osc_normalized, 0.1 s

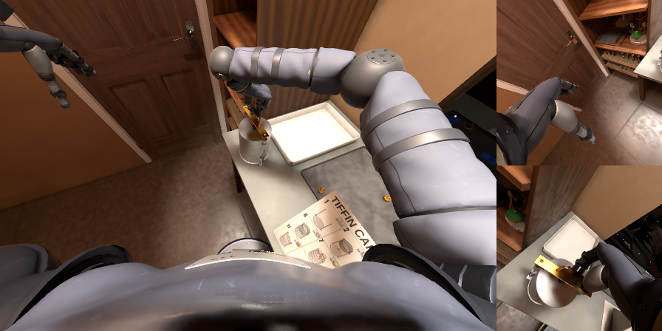R 597 -30 1066, 0 0 -100, 46 -89 1, 9, tips 15 34 124, 23 58 125, 6 58 126, -10 43 56, -22 41 51. L 480 401 1242, 0 0 -100, -100 0 0, 96, tips 15 12 123, 21 -106 124, 4 -106 125, -13 -107 122, -28 -104 102. Base. Camera 118 0 1484, 51 0 -86, 0 -100 0

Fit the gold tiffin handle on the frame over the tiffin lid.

[0.001, -0.001, -0.022, 0.000, 0.000, 0.000, 1.00, 0.000, 0.000, 0.000, 0.000, 0.000, 0.000, 0.000, 0.000, 0.000, 0.000, 0.000, 0.000, 0.000, 0.000, 0.000, 0.000, 0.000, 0.000, 0.000, 0.000, 0.000, -1.00, 0.000, 0.000, 0.000, 0.000, 0.000, 0.000, 0.000, 0.000, 0.000, 0.000, 0.000, 0.000, 0.000, 0.000, 0.000, 0.000, 0.000, 0.000]
